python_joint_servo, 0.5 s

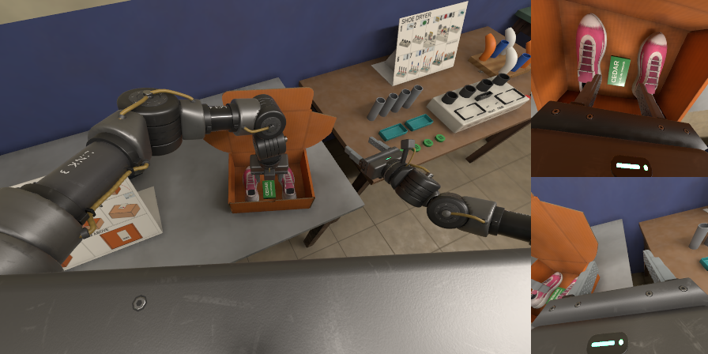R joints 23 63 -72 111 28 -17 54, 533 -324 189, 89 34 -31, 36 -93 0, 80. L joints 71 -6 -101 71 -73 -18 165, 483 -34 95, 6 -2 -100, -3 -100 2, 62. Torso joints 866. Base. Camera 116 -4 764, 48 -2 -87, -5 -100 0
right.servo_j([0.400, 1.103, -1.264, 1.932, 0.488, -0.298, 0.946])
right.gripper.move(0.080)
left.servo_j([1.239, -0.098, -1.766, 1.240, -1.272, -0.318, 2.871])
left.gripper.move(0.062)
torso.move(0.866)
base.move(0.000, 0.000, 0.000)

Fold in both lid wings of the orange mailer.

right.servo_j([0.429, 1.066, -1.258, 1.979, 0.468, -0.381, 0.916])
left.servo_j([1.356, 0.075, -1.774, 1.725, -1.235, -0.561, 2.909])
left.gripper.move(0.080)
